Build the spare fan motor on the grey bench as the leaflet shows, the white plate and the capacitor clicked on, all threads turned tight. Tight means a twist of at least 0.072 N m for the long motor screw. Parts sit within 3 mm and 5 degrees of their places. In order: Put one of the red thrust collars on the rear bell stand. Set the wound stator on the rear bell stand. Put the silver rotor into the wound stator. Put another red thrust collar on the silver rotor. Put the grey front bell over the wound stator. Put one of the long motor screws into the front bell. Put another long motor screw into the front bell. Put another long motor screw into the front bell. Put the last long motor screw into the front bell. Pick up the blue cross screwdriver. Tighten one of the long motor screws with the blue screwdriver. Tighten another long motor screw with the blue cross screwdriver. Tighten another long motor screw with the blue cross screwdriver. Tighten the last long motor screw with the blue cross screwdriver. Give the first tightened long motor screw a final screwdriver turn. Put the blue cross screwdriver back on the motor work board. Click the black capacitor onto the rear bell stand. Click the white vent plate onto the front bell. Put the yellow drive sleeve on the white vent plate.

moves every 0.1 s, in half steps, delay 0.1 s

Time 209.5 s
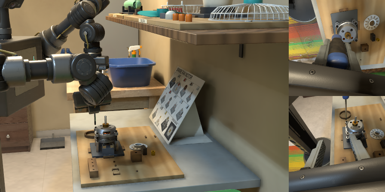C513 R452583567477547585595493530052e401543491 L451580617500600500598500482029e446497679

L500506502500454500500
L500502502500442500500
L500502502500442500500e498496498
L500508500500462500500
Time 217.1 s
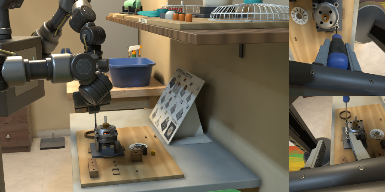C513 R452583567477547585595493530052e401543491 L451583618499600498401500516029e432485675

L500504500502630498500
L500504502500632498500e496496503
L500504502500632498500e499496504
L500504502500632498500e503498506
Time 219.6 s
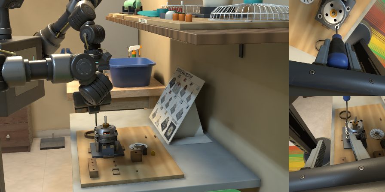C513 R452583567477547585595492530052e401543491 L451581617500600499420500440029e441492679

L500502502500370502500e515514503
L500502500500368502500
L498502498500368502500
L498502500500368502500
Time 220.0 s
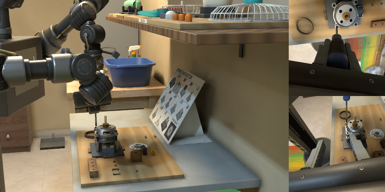C513 R452583567477547585595493530052e401543491 L451581617500600499496499400029e446497679

L500502502500368502500e500502502
L500502502500368502500e494494501
L498502500500370502500e494492501
L498504500500382500500e496494501
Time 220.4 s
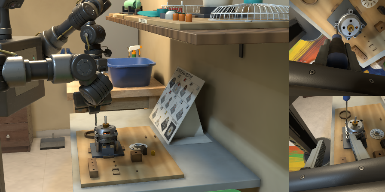C513 R452583567477547585595493530052e401543491 L451582618500600499576499435029e448499680

L500512500500402500500
L500514500500460500500
L500510500500542500500e492488499
L500506500500602498500e480474502
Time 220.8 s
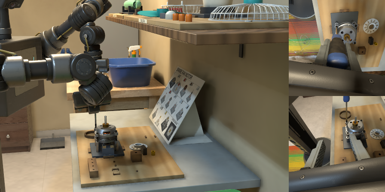C513 R452583567477547585595493530052e401543491 L451583617500600499600500492029e448500679

L500506500500626498500
L500506500500632498500
L500506500500632498500
L500506500500634498500
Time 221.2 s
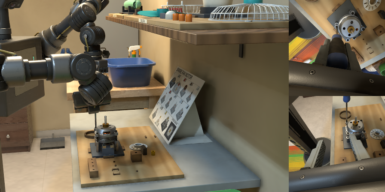C513 R452583567477547585595492530052e401543491 L451583617500600499567499426029e445497679

L500506500500634498500
L500506500500632498500
L500506500502634498500
L500504500500632498500e470472493
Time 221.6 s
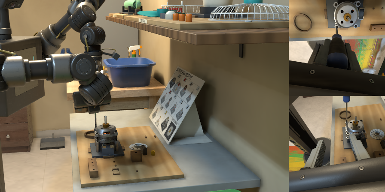C513 R452583567477547585595492530052e401543491 L451583617500600498483498401029e442493679

L500504502500634498500
L500504502500634498500
L500504502499632496500
L500504500502632498500e468474490
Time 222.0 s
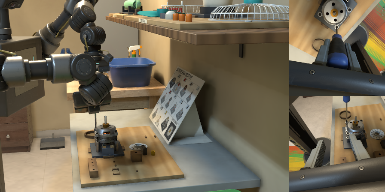C513 R452583567477547585595493530052e401543491 L451583617500600498413499451029e438489677

L502504500502632498500
L502504500502630498500
L500504502500630498500e468476490
L500504502499632496500
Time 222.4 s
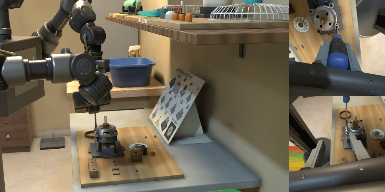C513 R452583567477547585595492530052e401543491 L451583617499600499407500537029e433486675

L500504502499630496500e481486495
L502504500500630498500
L502504500500632498500
L502504500500606498500
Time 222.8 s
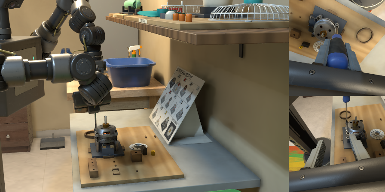C513 R452583567477547585595492530052e401543491 L451583618500600499471501596029e429483674

L500504500500556498500
hold
hold
L502504500500500500500
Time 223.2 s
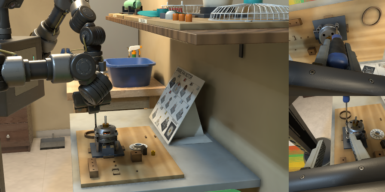C513 R452583567477547585595492530052e401543491 L451583618500600499518501598029e427482672

hold
hold
L502498498500484498500
L501492496500466498500
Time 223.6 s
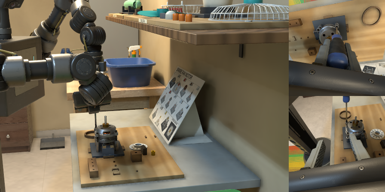C513 R452583567477547585595493530052e401543491 L451583617499600499519501598029e427482672

L501492496500434500500
L502496498498408500500
L500500502498392500500
L500502502498386500500e517508513
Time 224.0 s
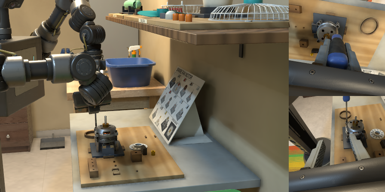C513 R452583567477547585595493530052e401543491 L451582617500600499480501598029e429483673

L500502500500386502500
L500502500500386502500
L500500500500388502500
L498502500500386500500
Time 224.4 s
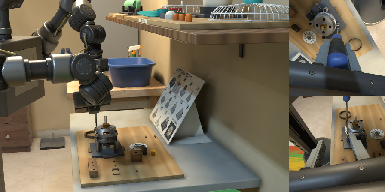C513 R452583567477547585595493530052e401543491 L451582617500600499417501556029e433485676

L498502500500386500500
L498502502500386502500e516510507
L500502502500388502500
L500502500500388502500
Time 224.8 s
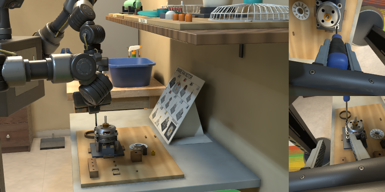C513 R452583567477547585595493530052e401543491 L451582617500600499402500482029e438489677

L500502500500388500500
L500502500500388500500
L500502500500388500500e511512506
L500504500500392502500
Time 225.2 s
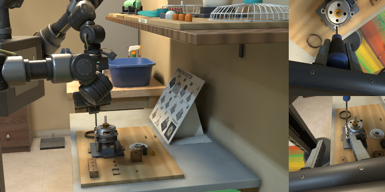C513 R452583567477547585595493530052e401543491 L451582617500600499442499419029e442493678

L498510500500416502500
L498518500500446500500
L500516502500474500500
hold
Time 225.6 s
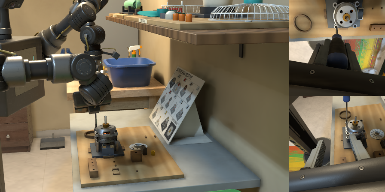C513 R452583567477547585595493530052e401543491 L451582617500600499497499400029e445496678

hold
hold
L500514500500534500500
L500514500500566500500e487486496
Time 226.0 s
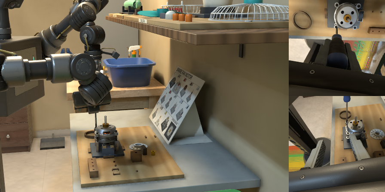C513 R452583567477547585595492530052e401543491 L451582617500600499501499400029e445497679

L500514500500584500500e483482495
L500514500502584498500
L500514500502578498500
L502514502500574498500
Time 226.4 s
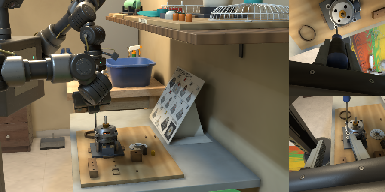C513 R452583567477547585595492530052e401543491 L451582617500600499456499410029e443494678

L502514502500568500500
L502514502500566498500
L502514502502566498500
L502514500502568498500
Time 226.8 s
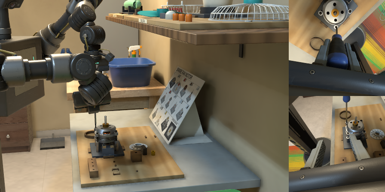C513 R452583567477547585595492530052e401543491 L451582617499600498420499440029e441492678

L504514499502568498500e482484493
L504514501500568498500e483484495
L504514501500566498500e483486497
L502514502499566496500e485488495
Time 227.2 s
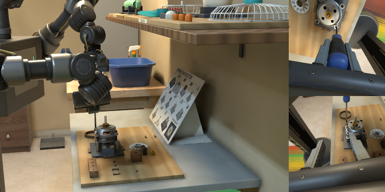C513 R452583567477547585595492530052e401543491 L451582617499600499402499479029e439490677

L502514500499566496500e484488493
L502514500502566498500e484488493
L504514501502568498500e484490493
L502514502500566500500e487490496
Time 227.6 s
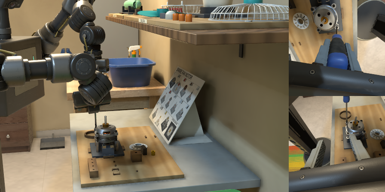C513 R452583567477547585595492530052e401543491 L451582617500600499403500522029e436488676

L502510500498566498500
L502510500497566496500
L502510498499568496500
L502510498500568498500
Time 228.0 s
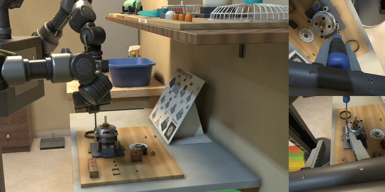C513 R452583567477547585595492530052e401543491 L451583617499600499421500561029e434486675

L504510497500566498500
L504510499498566498500
L502510500498566498500
L502510500497566496500
